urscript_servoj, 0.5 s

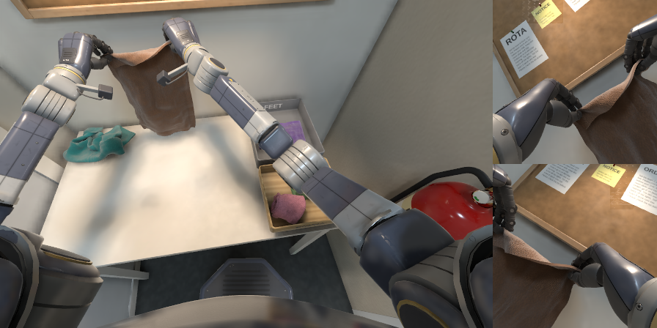R joints -23 64 -29 42 -27 -13 53, 728 225 1192, 71 45 -55, 46 29 84, 0, tips 16 43 125, 21 57 126, 4 52 127, -13 47 121, -27 49 110. L joints -106 -66 101 87 11 -9 54, 663 393 1195, 84 -3 -55, -55 2 -84, 1, tips 14 -37 125, 22 -53 126, 4 -52 127, -13 -47 122, -27 -48 109. Torso joints 661. Base. Head 0 58. Camera 103 3 1508, 53 0 -85, 0 -100 0
servoj([-0.3984, 1.1172, -0.5111, 0.7357, -0.4788, -0.2211, 0.9236]) # right
rq_move(255) # right
set_thumb([0.016, 0.043, 0.125]) # right
set_index([0.021, 0.057, 0.126]) # right
set_middle([0.004, 0.052, 0.127]) # right
set_ring([-0.013, 0.047, 0.121]) # right
set_little([-0.027, 0.049, 0.110]) # right
servoj([-1.8528, -1.1576, 1.7699, 1.5260, 0.1915, -0.1574, 0.9372]) # left
rq_move(253) # left
set_thumb([0.014, -0.037, 0.125]) # left
set_index([0.022, -0.053, 0.126]) # left
set_middle([0.004, -0.052, 0.127]) # left
set_ring([-0.013, -0.047, 0.122]) # left
set_little([-0.027, -0.048, 0.109]) # left
set_torso([0.661])
set_base([0.000, 0.000, 0.0000])
set_head([-0.0012, 1.0122])

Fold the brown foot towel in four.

servoj([-0.3792, 1.0962, -0.5409, 0.7828, -0.4446, -0.2485, 0.9068]) # right
set_thumb([0.017, 0.062, 0.117]) # right
set_index([0.020, 0.045, 0.121]) # right
set_middle([0.004, 0.043, 0.123]) # right
servoj([-1.8390, -1.1465, 1.7639, 1.5477, 0.1899, -0.1671, 0.9323]) # left
rq_move(255) # left
set_thumb([0.016, -0.058, 0.117]) # left
set_index([0.020, -0.041, 0.121]) # left
set_middle([0.005, -0.043, 0.123]) # left
set_ring([-0.013, -0.048, 0.122]) # left
set_base([0.000, 0.000, -0.0002])
